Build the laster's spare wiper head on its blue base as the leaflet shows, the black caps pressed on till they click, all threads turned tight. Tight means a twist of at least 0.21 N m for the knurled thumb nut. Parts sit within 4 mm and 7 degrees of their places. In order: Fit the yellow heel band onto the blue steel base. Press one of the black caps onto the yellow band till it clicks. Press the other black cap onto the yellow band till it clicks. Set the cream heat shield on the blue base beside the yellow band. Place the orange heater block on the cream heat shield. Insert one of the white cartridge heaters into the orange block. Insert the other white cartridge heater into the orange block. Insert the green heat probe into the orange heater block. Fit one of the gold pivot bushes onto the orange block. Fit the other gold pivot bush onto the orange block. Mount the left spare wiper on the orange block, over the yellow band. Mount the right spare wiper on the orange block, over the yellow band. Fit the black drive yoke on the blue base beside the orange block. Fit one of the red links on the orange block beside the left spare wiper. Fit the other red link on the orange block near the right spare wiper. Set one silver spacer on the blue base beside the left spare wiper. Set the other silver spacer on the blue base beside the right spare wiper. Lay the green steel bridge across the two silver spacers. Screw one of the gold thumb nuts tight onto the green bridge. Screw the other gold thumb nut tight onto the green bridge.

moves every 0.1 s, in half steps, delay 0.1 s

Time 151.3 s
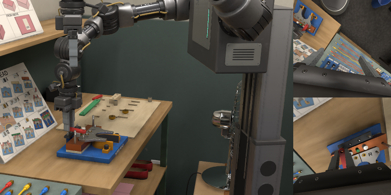C517 R433647636500600500543500590018e462550682 L452566551500600500517500401110e510484529

hold
R501498503
hold
R502498501
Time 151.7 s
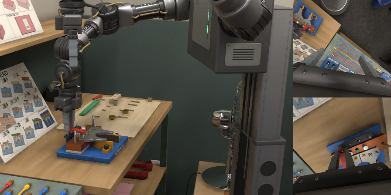C517 R433647636500600500543500590018e462550682 L452566552500600500517500401110e510484529

hold
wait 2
R500502500
R500506500
R500510500500502500500
